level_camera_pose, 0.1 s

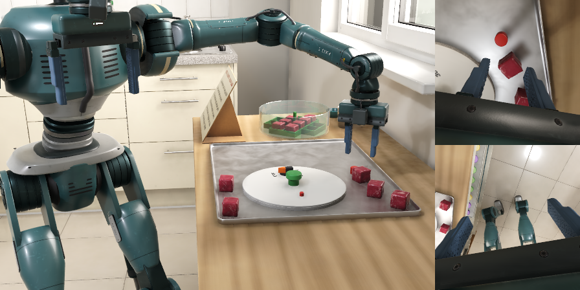R -193 165 790, 0 100 0, -83 0 -56, 110. L 348 413 1189, 0 100 0, 89 0 -46, 50. Base. Camera 492, -1 31 95, 100 2 0
R452541447500600500417500444110 L587603547500600500589500454050 B500500500

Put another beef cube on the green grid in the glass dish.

L588604534500600500589500455050
